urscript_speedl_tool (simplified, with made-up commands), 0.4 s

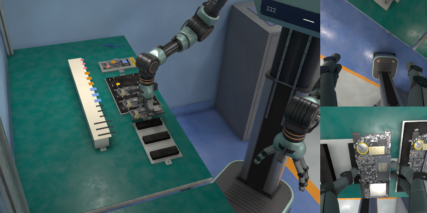R -24 955 1196, -1 100 0, -37 0 93, 63, tips 0 -41 145, 12 39 147, -12 39 147. L 392 802 726, 0 100 0, -77 0 64, 126, tips 0 75 145, 12 -74 147, -12 -74 147. Base. Camera 1004, 2 61 79, 100 -4 0

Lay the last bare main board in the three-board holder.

right: speedl(in_tool([-0.005, 0.251, -0.001, 0.00, 0.00, 0.02]), a=5)
right: rq_move(157)
right: set_thumb([0.000, 0.000, 0.000])
right: set_index([0.000, 0.000, 0.000])
right: set_middle([0.000, 0.000, 0.000])
left: speedl(in_tool([-0.001, 0.002, -0.001, 0.00, 0.00, 0.00]), a=5)
left: rq_move(0)
left: set_thumb([0.000, 0.000, 0.000])
left: set_index([0.000, 0.000, 0.000])
left: set_middle([0.000, 0.000, 0.000])
set_base([0.000, 0.000, 0.000])
